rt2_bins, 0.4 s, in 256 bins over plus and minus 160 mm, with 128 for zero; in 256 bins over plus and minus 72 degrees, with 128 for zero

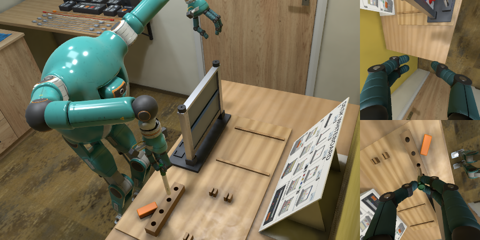R 576 -307 195, 2 -1 -100, -94 35 -3, 5, tips 0 -12 145, 12 9 146, -12 11 147. L 485 295 338, 46 1 -89, -89 0 -46, 45, tips 0 32 146, 12 -30 146, -12 -31 147. Base. Camera 1059 -836 980, -44 62 -65, 87 48 -14

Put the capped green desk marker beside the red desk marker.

0 97 192 143 128 118 127 255 128 128 128 128 128 128 128 128 128 128 128 128 128 128 128 165 128 128 128 128 128 128 128 128 128 128 128 128
